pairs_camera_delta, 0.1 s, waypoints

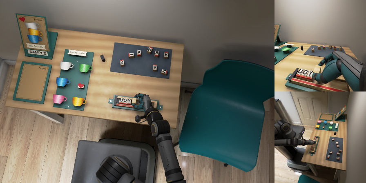R -11 43 1220, -67 -1 74, 28 -93 24, 12, tips 13 23 104, 13 56 105, 6 38 53. Base. Camera 2068, 1 -25 -97

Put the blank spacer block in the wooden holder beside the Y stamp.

position x=-2 y=+3 z=+15 rotation rx=+0.0 ry=+0.0 rz=+0.2 grip=-12 thumb thumb_x=+1 thumb_y=+13 thumb_z=-4 index index_x=+2 index_y=-14 index_z=-4 middle middle_x=+0 middle_y=+0 middle_z=+0 | base forward=+0 left=+0 turn_left=+0.0
